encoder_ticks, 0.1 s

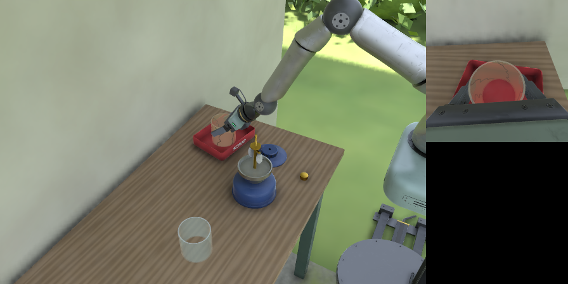R joints -8 55 5 100 20 -24 -17, 718 120 66, 75 5 -66, 7 -100 0, 89. Torso joints 581. Base. Camera 117 1059 940, 43 -63 -65, -85 -53 -5
1958,2671,2108,3182,2275,1770,1855,89,581,0,0,2048

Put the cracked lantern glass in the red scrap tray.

1958,2672,2108,3181,2274,1770,1856,110,581,0,0,2048
